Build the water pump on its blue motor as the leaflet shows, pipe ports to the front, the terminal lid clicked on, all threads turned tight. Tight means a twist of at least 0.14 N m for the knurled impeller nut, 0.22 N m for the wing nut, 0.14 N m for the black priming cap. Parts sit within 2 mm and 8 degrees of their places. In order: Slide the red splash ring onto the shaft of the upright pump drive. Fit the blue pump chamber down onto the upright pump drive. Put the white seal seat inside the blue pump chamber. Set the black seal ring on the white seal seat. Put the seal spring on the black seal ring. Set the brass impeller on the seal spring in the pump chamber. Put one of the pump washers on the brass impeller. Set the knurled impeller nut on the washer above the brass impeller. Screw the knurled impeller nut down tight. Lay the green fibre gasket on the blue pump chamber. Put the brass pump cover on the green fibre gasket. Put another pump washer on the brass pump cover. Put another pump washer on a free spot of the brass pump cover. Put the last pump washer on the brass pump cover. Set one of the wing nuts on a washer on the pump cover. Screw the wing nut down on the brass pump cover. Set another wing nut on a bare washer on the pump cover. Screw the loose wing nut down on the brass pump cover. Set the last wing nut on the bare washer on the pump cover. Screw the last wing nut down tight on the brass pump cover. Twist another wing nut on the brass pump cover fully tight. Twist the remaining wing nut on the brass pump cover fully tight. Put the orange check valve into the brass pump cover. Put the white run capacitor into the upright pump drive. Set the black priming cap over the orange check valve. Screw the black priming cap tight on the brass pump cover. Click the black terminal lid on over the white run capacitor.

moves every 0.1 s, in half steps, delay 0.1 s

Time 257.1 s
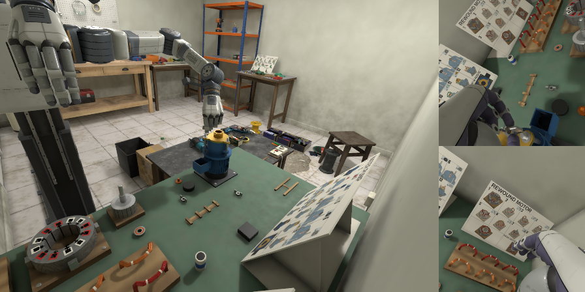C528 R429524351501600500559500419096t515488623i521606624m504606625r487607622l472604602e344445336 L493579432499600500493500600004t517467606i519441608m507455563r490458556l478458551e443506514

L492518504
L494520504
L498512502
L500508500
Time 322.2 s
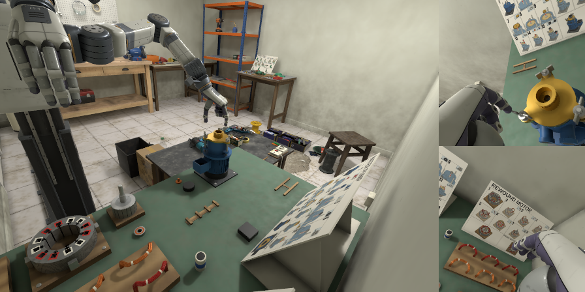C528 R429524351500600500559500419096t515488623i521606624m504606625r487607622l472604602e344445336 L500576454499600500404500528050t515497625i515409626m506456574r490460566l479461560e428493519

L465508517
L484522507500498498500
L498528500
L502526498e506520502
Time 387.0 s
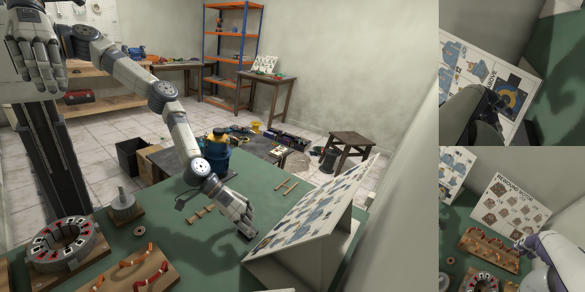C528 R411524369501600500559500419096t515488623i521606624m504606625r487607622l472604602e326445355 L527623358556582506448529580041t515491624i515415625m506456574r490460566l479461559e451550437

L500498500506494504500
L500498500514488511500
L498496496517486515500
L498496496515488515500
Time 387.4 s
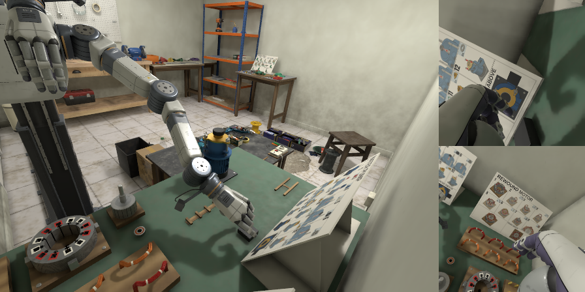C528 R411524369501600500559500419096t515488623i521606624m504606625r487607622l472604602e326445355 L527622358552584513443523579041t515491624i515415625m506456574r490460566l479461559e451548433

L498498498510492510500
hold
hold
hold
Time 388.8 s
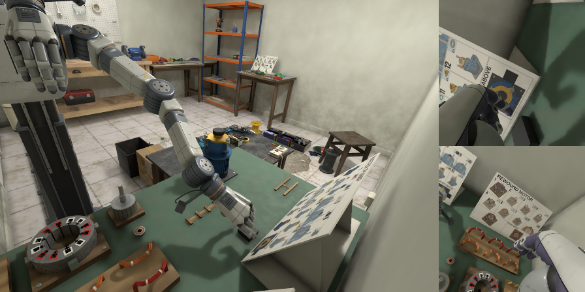C528 R411524369501600500559500419096t515488623i521606624m504606625r487607622l472604602e326445355 L527624358546586520438515577041t515491624i515415625m506456574r490460566l479461559e449548429

L512520504
L508516504
L506512504
L504506502
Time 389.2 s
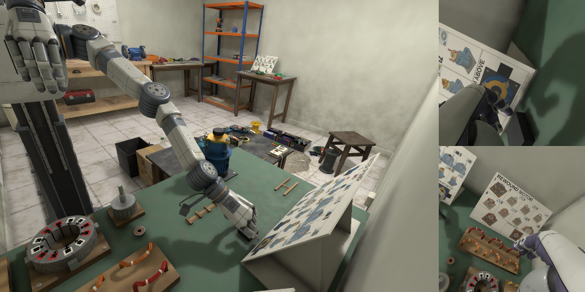C528 R411524369501600500559500419096t515488623i521606624m504606625r487607622l472604602e326445355 L529626359546586520438515577041t514492624i515415625m506456574r490460566l479461559e446549425

hold
hold
Lt501494500i500505500
Lt501494500
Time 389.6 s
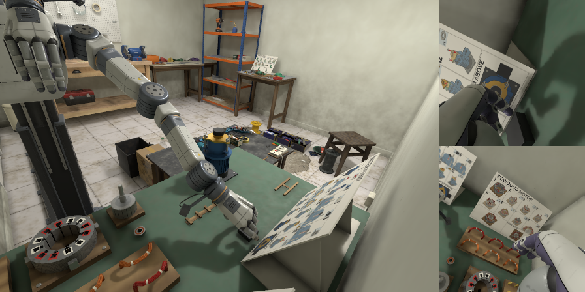C528 R411524369501600500559500419096t515488623i521606624m504606625r487607622l472604602e326445355 L529627359546586521438514577041t514492624i515416625m506456574r490460566l479461559e446549424

Li500505500
Li500505500
Lt501496500i500505500
Lt501496500i500505500
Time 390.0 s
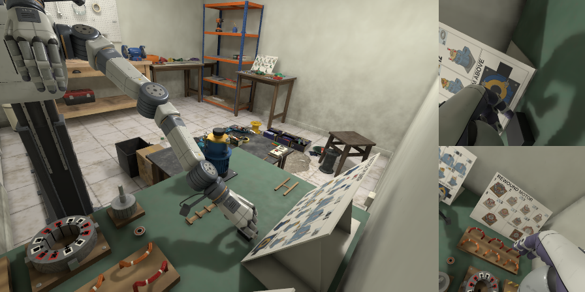C528 R411524369501600500559500419096t515488623i521606624m504606625r487607622l472604602e326445355 L529627359546586521438514577034t514489624i515422625m506456574r490460566l479461559e446549424

Lt502501500i500505500
Lt502501500i500505500
Li500505500
Lt502499500i499500500
Lt502488499i501509498m500500499r500500499l500500499
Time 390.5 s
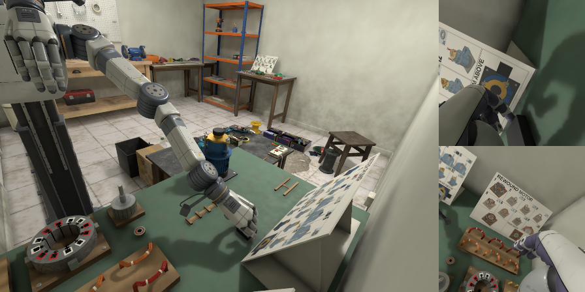C528 R411524369501600500559500419096t515488623i521606624m504606625r487607622l472604602e326445355 L529627359546586521438514577032t514489624i515427626m506456574r490460566l479461559e446549424

Lt503477497i503519495m500500497r500500497l500500497
Lt504469494i504527491
Lt503470494i503526492m500500497r500500497
Lt504469493i503527491m500500497r500500497l501499498
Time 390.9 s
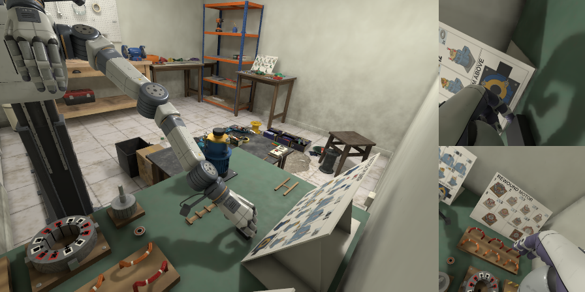C528 R411524369501600500559500419096t515488623i521606624m504606625r487607622l472604602e326445355 L529627359546586521438514577029t514486624i516429625m506456571r490460563l479461557e446550424

Lm500500497l501499498
Lm500500497r500500497l501499498
Lm500500497r500500497l500500498
L496494498
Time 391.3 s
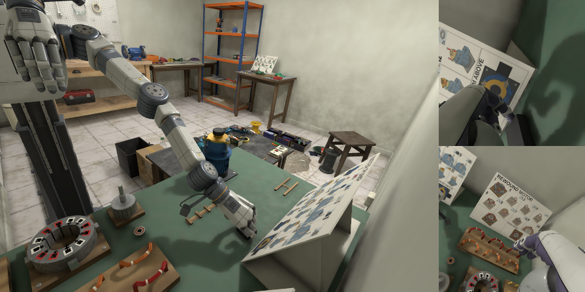C528 R411524369501600500559500419096t515488623i521606624m504606625r487607622l472604602e326445355 L529627359546586521438515577028t513486624i517429625m506456568r490460560l479460554e446550424

L488480496m500500497r500499497l500500498
L476460497
L464442504e549464572
L453430522m500499498r499499499l500499499
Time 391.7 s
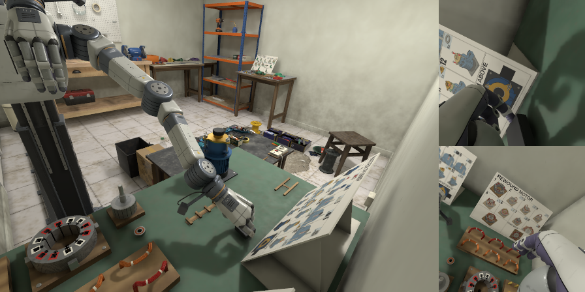C528 R411524369501600500559500419096t515488623i521606624m504606625r487607622l472604602e326445355 L526622358546586520438515577028t514486624i517429625m506456564r491459557l479460552e452546434

L444430544
L441434562
L441440576r500498499
L442448584
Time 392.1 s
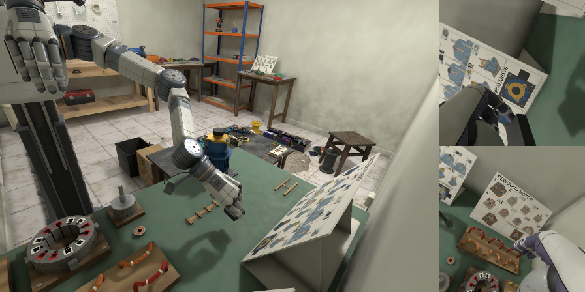C528 R411524369501600500559500419096t515488623i521606624m504606625r487607622l472604602e326445355 L515609367547586520439515577029t514486624i517429625m506455563r490458556l478459551e459538454

L444454590502498502500e512460601
L446460592e506456594
L448464594t505470493
L448470596
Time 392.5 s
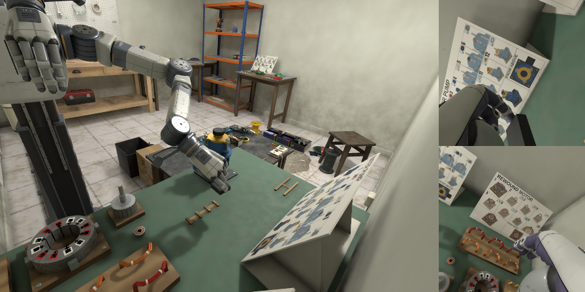C528 R411524369501600500559500419096t515488623i521606624m504606625r487607622l472604602e326445355 L504600384547586521438515577029t514486624i517429625m506455563r490457556l478459551e461531474

L450474598
L452480600
L454484596502498502500
L458492588
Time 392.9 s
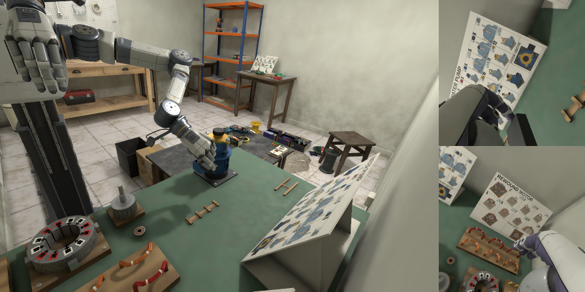C528 R411524369501600500559500419096t515488623i521606624m504606625r487607622l472604602e326445355 L495595403546586521438515577029t516486624i517429625m506455563r490457556l478459551e457523492

L465498577
L476510559
L485520535
L493522518
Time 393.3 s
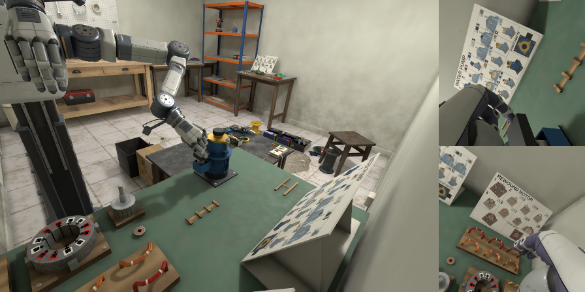C528 R411524369501600500559500419096t515488623i521606624m504606625r487607622l472604602e326445355 L488595417546586521438514577029t516486624i517429625m506455563r490457556l478459551e454518501

L498514506
hold
hold
hold
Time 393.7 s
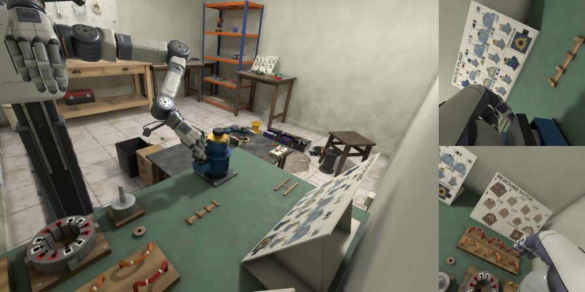C528 R411524369501600500559500419096t515488623i521606624m504606625r487607622l472604602e326445355 L488597418546586522437514577029t516486624i517429625m506455563r490457556l478459551e454519501

L504500500506494500500
L506500500512488499500
L504502500
L500506498
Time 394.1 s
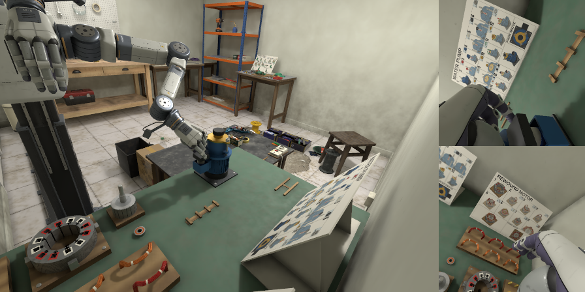C528 R411524369501600500559500419096t515488623i521606624m504606625r487607622l472604602e326445355 L488597419545585528434510574029t516486624i517429625m506455563r490457556l478459551e455520498

L500508500500498500500t502470493
L500510500
L500512500
L500514500
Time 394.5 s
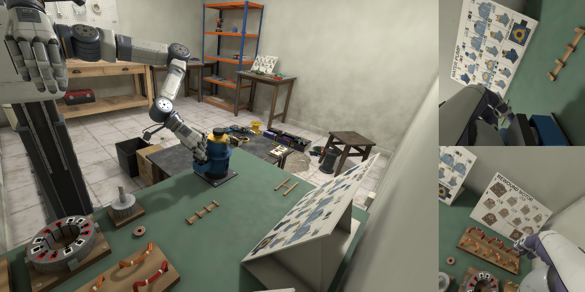C528 R411524369501600500559500419096t515488623i521606624m504606625r487607622l472604602e326445355 L488599419545585529433510573029t515486624i517429625m506455563r490457556l478459551e455521497

L500514500
L500512500
hold
hold
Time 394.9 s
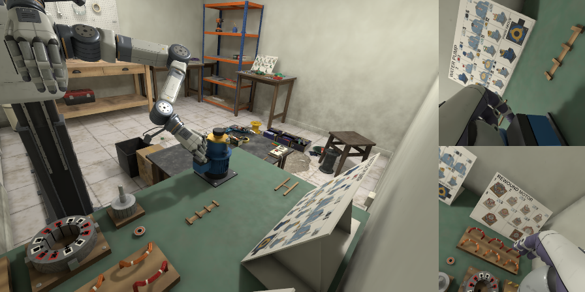C528 R411524369501600500559500419096t515488623i521606624m504606625r487607622l472604602e326445355 L488601419544585529433510573029t515486624i517429625m506455563r490457556l478459551e455522496

hold
L500502500
L500506500
L500508500
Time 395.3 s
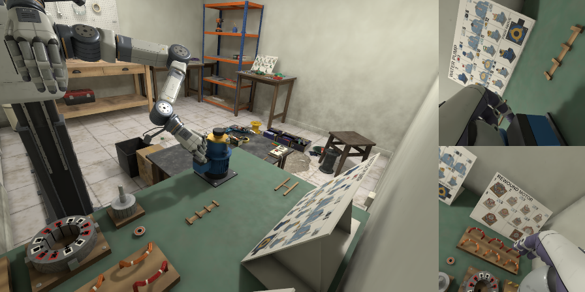C528 R411524369501600500559500419096t515488623i521606624m504606625r487607622l472604602e326445355 L488602419545585529433510573029t515486624i517429625m506455563r490457556l478459551e455522496

L500508500
L500510502
L502512502
L502514502
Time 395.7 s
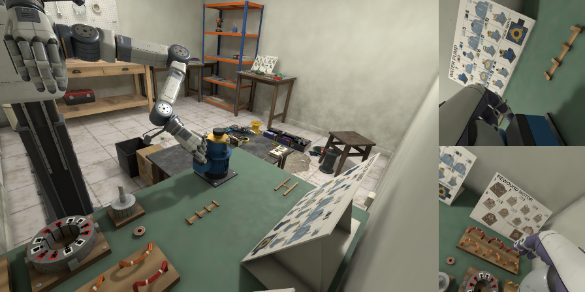C528 R411524369501600500559500419096t515488623i521606624m504606625r487607622l472604602e326445355 L488602419545585528433511573028t513486624i516429625m506455563r490457556l478459551e455523496

L502516502
L502516502
hold
hold
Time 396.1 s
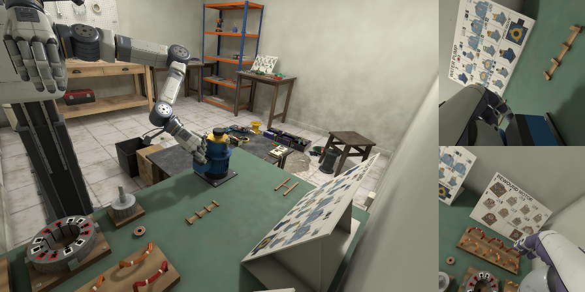C528 R411524369501600500559499419096t515488623i521606624m504606625r487607622l472604602e326445355 L488602419545585528433511573028t513486624i516429625m506455563r490457556l478459551e455523496

L502508502t503485498i501514497
L502504502t501500500i500501500
L502500502t500502500i500498500
L502496502t500504500i501496500
Lt500509500i500488500m500501503r500501502l500501502
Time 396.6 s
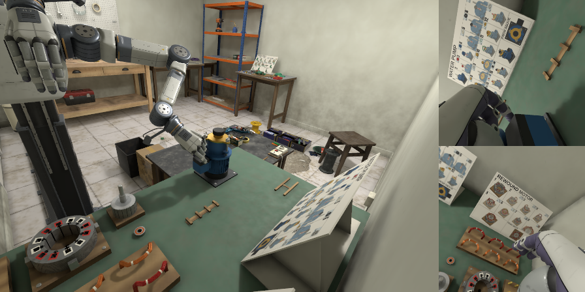C528 R411524369500600500559500419096t515488623i521606624m504606625r487607622l472604602e326445355 L488602419544585529433510573033t513488624i516426625m506455563r490457556l478459551e455523496

Lt501507500i499487500m500501507r500503503l500501504
L500496498t502502500i499491500m500502507r500501505l500501503
L500496498i499498500m500500506r500501503l501501505
L496492496m500500505r500499505
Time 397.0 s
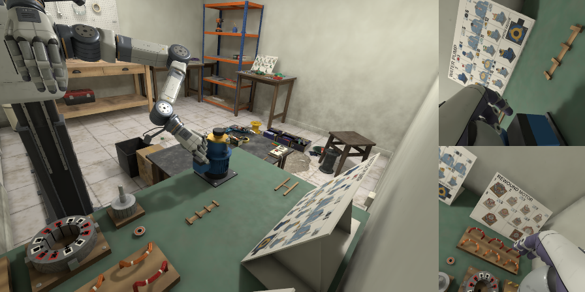C528 R411524369501600500559500419096t515488623i521606624m504606625r487607622l472604602e326445355 L488601419544585529433510573043t514493624i515414625m506457570r490459560l478460555e455522496

L492484496t501498500r500501505l501501504
L484470491l500500502
L480460489m500500501r500500502
L485454487r500500501
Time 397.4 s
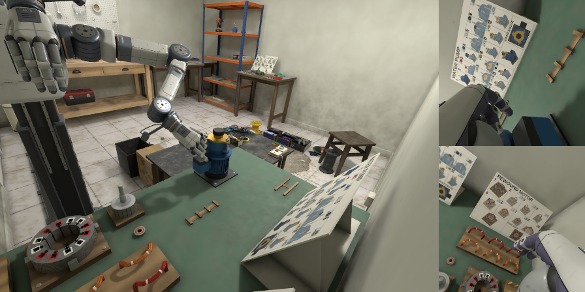C528 R411524369501600500559500419096t515488623i521606624m504606625r487607622l472604602e326445355 L486596417545585529433510573041t515492624i515415625m506457574r490460565l479461559e455521497

L495448488
L499436476
L500428460
L499428436e520500457
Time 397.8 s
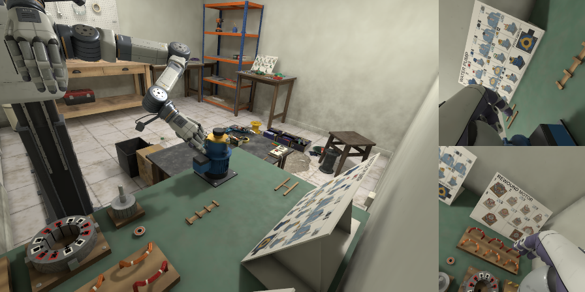C528 R411524369501600500559500419096t515488623i521606624m504606625r487607622l472604602e326445355 L485584413545585529433510573041t515492624i515415625m506457574r490460566l479461559e456520496

L499436420e525512437
L498456414e525520423
L497478420e521522425
L499500440
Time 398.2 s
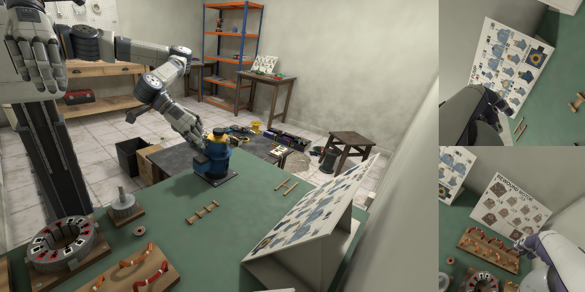C528 R411524369501600500559500419096t515488623i521606624m504606625r487607622l472604602e326445355 L484575397544585529433510573041t515492624i515415625m506457574r490460566l479461559e460523483

L500512460
L501514482
hold
L500502500
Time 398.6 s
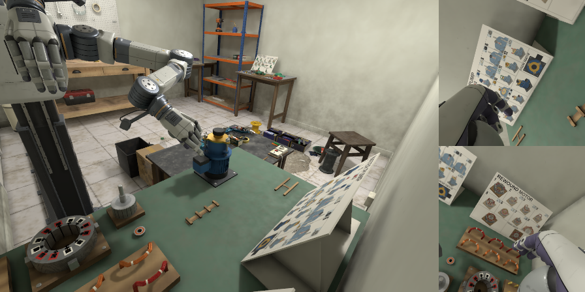C528 R411524369501600500559500419096t515488623i521606624m504606625r487607622l472604602e326445355 L484577392544585529433510573041t515492624i515415625m506457574r490460566l479461559e461525477

hold
hold
hold
hold
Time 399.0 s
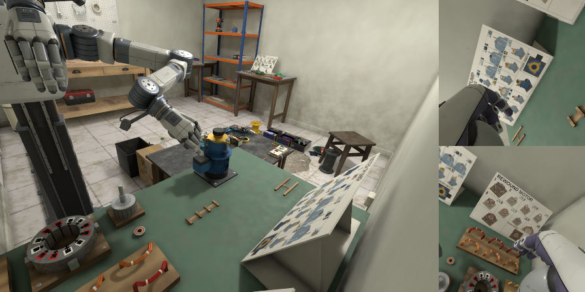C528 R411524369501600500559500419096t515488623i521606624m504606625r487607622l472604602e326445355 L484577392544585529433510573041t515492624i515415625m506457574r490460566l479461559e461525477

hold
hold
hold
hold
